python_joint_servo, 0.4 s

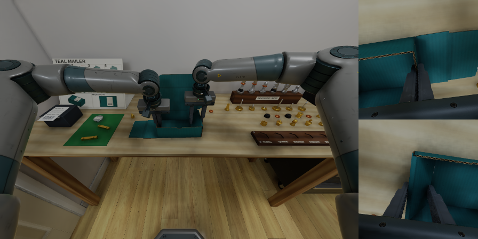R joints 108 26 -104 101 -80 79 -108, 610 -88 42, 8 0 -100, -2 100 0, 42. L joints 104 30 -100 113 86 -81 85, 595 105 29, 24 1 -97, -3 100 0, 3. Torso joints 576. Base. Head 0 40. Camera 140 0 451, 76 0 -65, 0 -100 0
right.servo_j([1.882, 0.450, -1.817, 1.767, -1.398, 1.386, -1.889])
right.gripper.move(0.042)
left.servo_j([1.811, 0.532, -1.740, 1.980, 1.494, -1.422, 1.481])
left.gripper.move(0.003)
torso.move(0.576)
base.move(0.000, 0.000, 0.000)
head.move(-0.001, 0.701)

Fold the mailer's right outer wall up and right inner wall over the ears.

right.servo_j([1.866, 0.476, -1.827, 1.779, -1.419, 1.377, -1.903])
right.gripper.move(0.017)
left.servo_j([1.809, 0.531, -1.741, 1.977, 1.495, -1.422, 1.480])
left.gripper.move(0.000)
head.move(-0.002, 0.700)
